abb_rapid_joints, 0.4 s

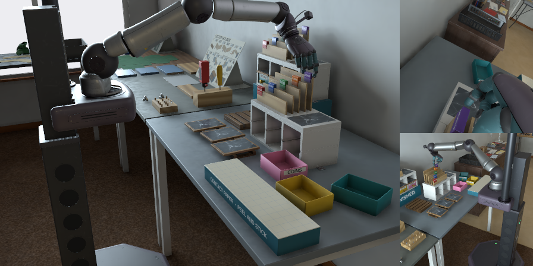R joints 18 64 47 45 100 -82 -67, 764 -133 294, 24 1 -97, 0 -100 -1, 30, tips 15 15 125, 15 78 125, 6 43 71, -10 41 61, -22 39 57. Torso joints 715. Base. Camera -104 -1332 630, 33 87 -36, 93 -36 -3
MoveAbsJ [18.1,63.6,46.6,44.6,99.8,-81.5,-66.9], vmax, fine, tool0;
g_MoveTo 30.3;
Set_thumb [14.6,15.3,124.5];
Set_index [14.8,77.9,125.4];
Set_middle [6.3,43.4,71.4];
Set_ring [-10.0,40.9,61.5];
Set_little [-21.6,39.4,56.9];
Set_torso [715.4];
Set_base [0.0,0.0,0.0];

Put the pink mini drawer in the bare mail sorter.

MoveAbsJ [17.6,62.5,47.1,42.4,100.4,-83.3,-69.2], vmax, fine, tool0;
g_MoveTo 30.6;
Set_thumb [14.8,14.7,124.6];
Set_index [14.8,78.8,125.4];
Set_middle [6.3,43.7,73.3];
Set_ring [-10.0,40.5,65.3];
Set_little [-21.6,39.4,58.9];
Set_base [0.0,0.1,0.0];
